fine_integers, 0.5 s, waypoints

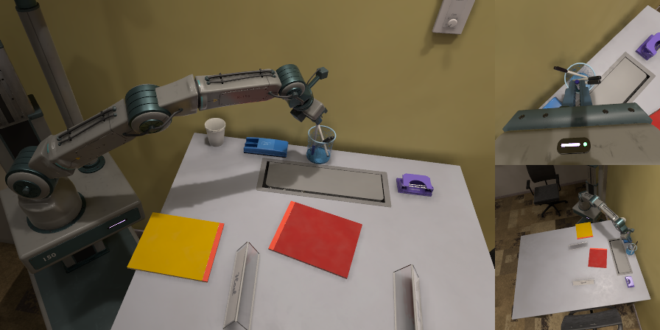R 342 747 169, -4 59 -81, 100 7 0, 7. Camera 959 56 861, -58 41 -70, 58 82 0
34159,74668,16931,-17864,-19127,-5809,712

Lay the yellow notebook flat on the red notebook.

34167,74763,15971,-17903,-19162,-5746,3012
